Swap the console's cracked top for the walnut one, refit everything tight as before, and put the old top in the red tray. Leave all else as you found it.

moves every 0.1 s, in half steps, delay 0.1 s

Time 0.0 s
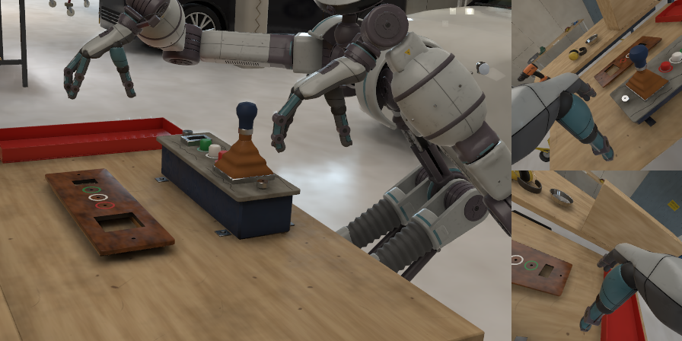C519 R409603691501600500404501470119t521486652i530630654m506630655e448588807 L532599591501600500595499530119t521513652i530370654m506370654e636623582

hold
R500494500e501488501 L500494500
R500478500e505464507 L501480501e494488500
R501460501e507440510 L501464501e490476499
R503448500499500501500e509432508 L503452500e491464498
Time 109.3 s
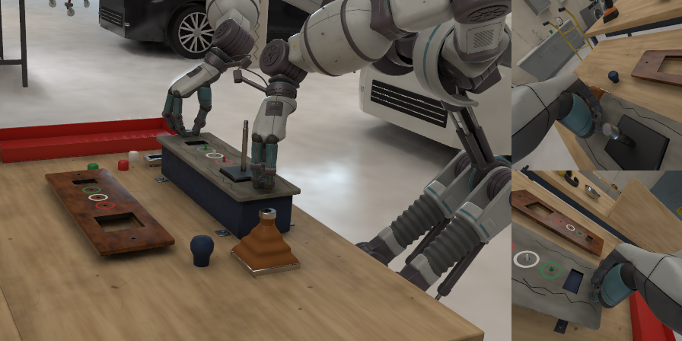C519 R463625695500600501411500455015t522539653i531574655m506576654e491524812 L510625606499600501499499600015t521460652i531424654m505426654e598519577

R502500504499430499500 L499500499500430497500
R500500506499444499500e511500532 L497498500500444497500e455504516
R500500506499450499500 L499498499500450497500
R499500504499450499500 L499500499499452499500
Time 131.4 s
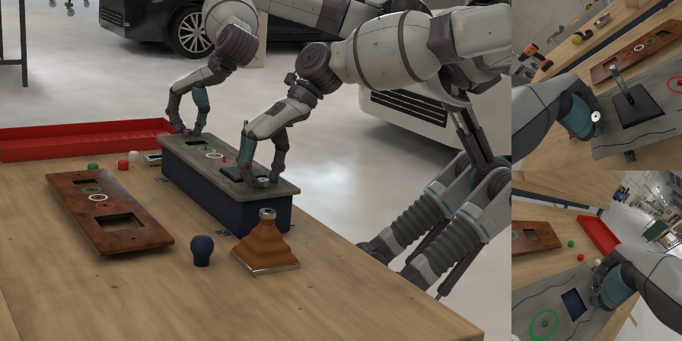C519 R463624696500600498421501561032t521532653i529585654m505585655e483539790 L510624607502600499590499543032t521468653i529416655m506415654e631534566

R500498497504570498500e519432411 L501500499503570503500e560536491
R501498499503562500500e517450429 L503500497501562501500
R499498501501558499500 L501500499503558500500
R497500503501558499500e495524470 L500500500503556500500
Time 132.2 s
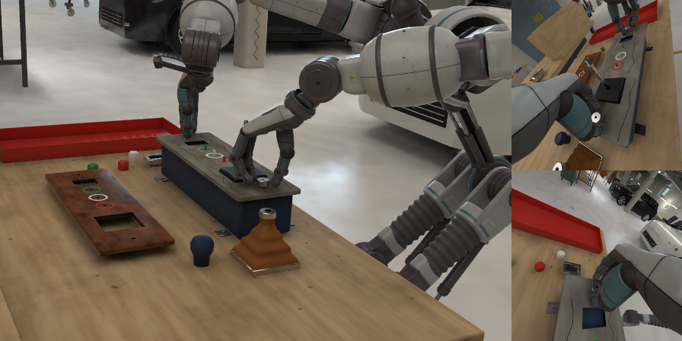C519 R462624696499600500501500600032t521532653i529585654m505585655e484535771 L510624607500600499589500454032t521468653i529416655m506415654e639544564

R501502501499560499500 L501500499501560499500
R499502501499564499500 L497498500501564499500
R497502503500566497500 L497500500501566499500
R499502501499574499500e495518514 L499500499501576499500
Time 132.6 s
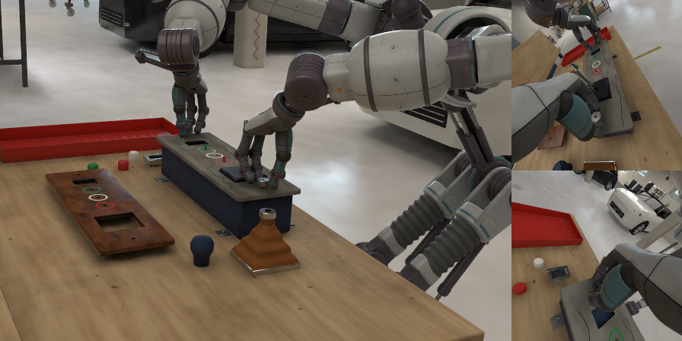C519 R463624696500600500547500588032t521532653i529585654m505585655e483541771 L511624606499600499558500419032t521468653i529416655m506415654e630544564

R499500501499586499500 L501500499500588497500
R500500503499596499500e494512538 L500500500500596497500
R500502503499602499500 L497500500500602497500
R500500503497606500500 L497500500498606496500
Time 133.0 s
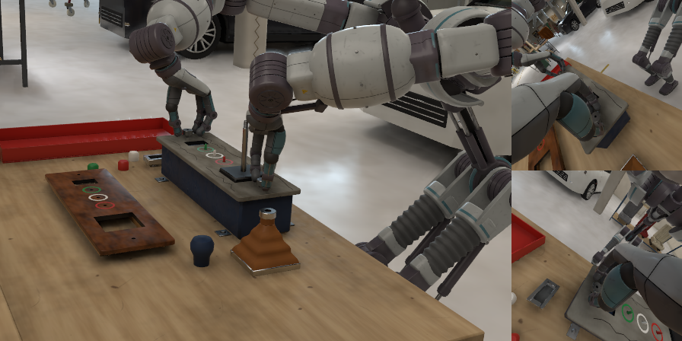C519 R463624696499600501593500537032t521532653i529585654m505585655e482543779 L511625606498600500491500400032t521468653i529416655m506415654e610541567

R500500503496608499500 L497500500498608496500
R500500503496608499500e508490603 L497498500498608496500
R501498501496608499500 L497498500496608496500e405470541
R503498500496606502500 L499498499496608496500
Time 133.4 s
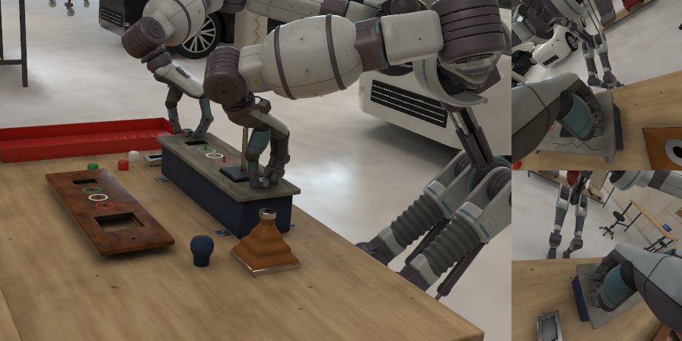C519 R463624696500600502590501457032t521532653i529585654m505585655e483541799 L510625606498600501421500438032t521468653i529416655m506415654e589536573

R503500503496606502500 L499498499496608496500
R503498503494584500500 L497498500496584499500
R503498500494540500500 L499498501496540499500
R501500499
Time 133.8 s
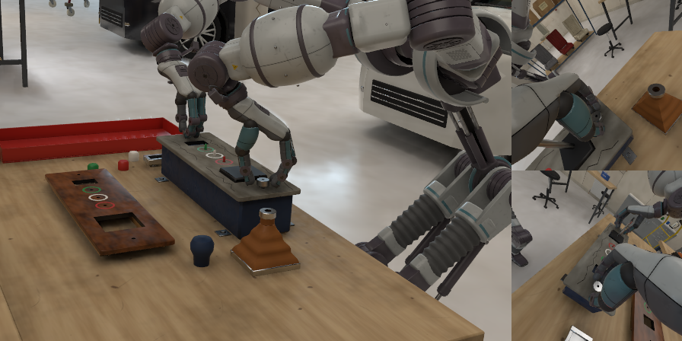C519 R463624696501600501552500414032t521532653i529585654m505585655e488536814 L510624606499600501400499492032t521468653i529416655m506415654e581533578

L498502496499500499500
hold
hold
R501498501
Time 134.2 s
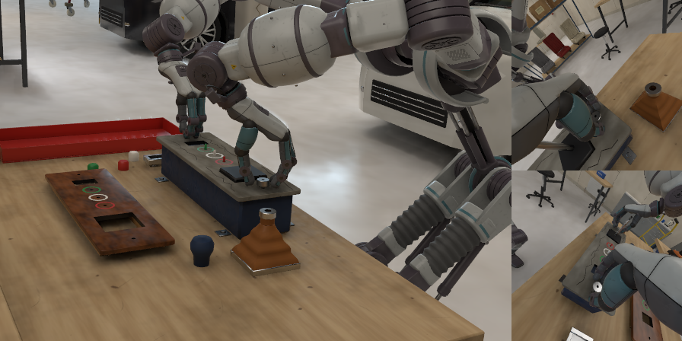C519 R463624696500600500552500415032t521532653i529585654m505585655e488536814 L510624605500600500400500492032t521468653i529416655m506415654e581533578

hold
hold
R500500497
hold
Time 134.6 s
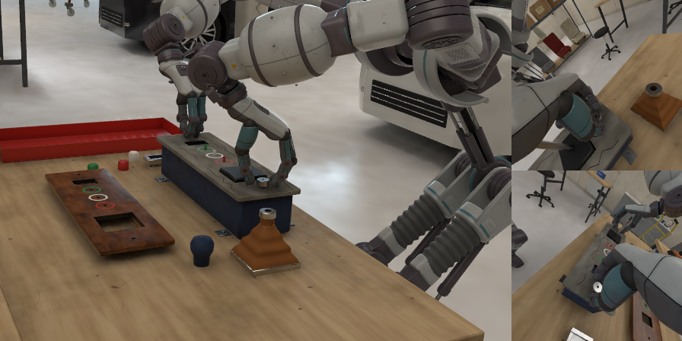C519 R463624696500600500552500415032t521532653i529585654m505585655e488536814 L510624605500600500400500492032t521468653i529416655m506415654e581533578

hold
hold
R500500500500498500500t500503500i501498500m500496500 L500500500500498500500t500498500i500503500m500503500
R500500500500496500500t500504500i501496500m500495500 L500502500500496500500t500496500i500505500m500505500
R500500500500496500500t500504500m500495500 L500502500500496500500
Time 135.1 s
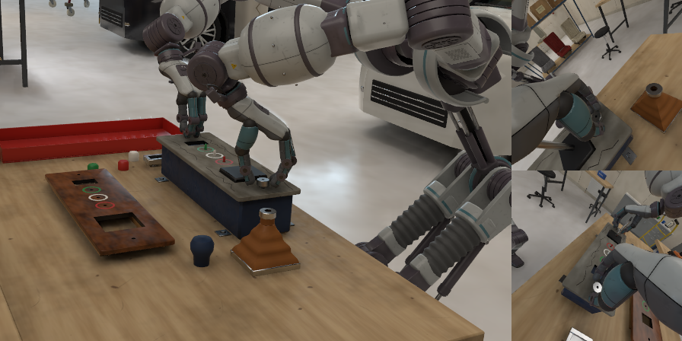C519 R463624696500600500553500415027t521534653i530583654m505581655e488536814 L510624605500600500400500491028t521466653i529418655m506418654e581533578

Rt500503500i500496500m500495500 Lt500497500i501505500m500505500
R500500500500498500500t500500501i500496500m500495500 L500498500500498500500t500497500i501505500m500505500
Rt500498500i500496500m500495500 Li500505500m500505500
R500500500500498500500i500496500m500495500 L500500500500498500500t500502500i500499500m500505500
